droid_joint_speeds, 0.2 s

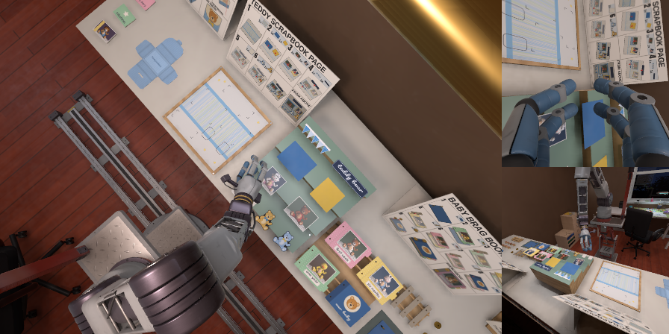R joints 10 40 135 -46 -46 30, 666 40 227, 64 42 -65, 73 -3 69, 22, tips 18 -19 147, 18 19 146, -18 19 146, -18 -19 146. Torso joints 603. Base. Camera 620 -13 1192, 3 6 -100, 75 -66 -1

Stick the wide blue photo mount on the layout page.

[0.48, 0.58, -0.37, -0.53, -0.54, -0.30, 0.82, 0.000, 0.000, 0.000, 0.000, 0.000, 0.000, 0.000, 0.000, 0.000, 0.000, 0.000, 0.000, 0.000, 0.000, 0.000, 0.00]
